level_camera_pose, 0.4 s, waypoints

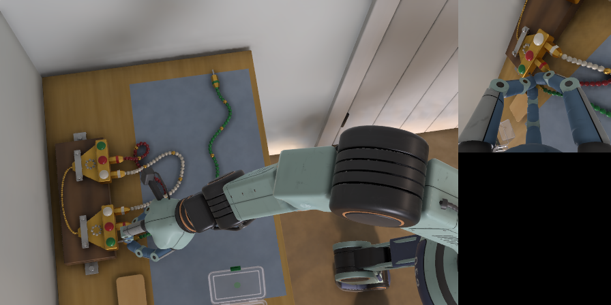R -166 1255 229, -70 70 -12, 69 71 10, 1, tips 0 -5 142, 10 2 144, -11 2 144. Base. Camera 1299, 1 96 30, 100 -1 0
R459814307430570488569571510001t500500500i500500500m500500500 B500500500

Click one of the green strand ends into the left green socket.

R456814307430570488569571510016t500515489i473488479m527489480
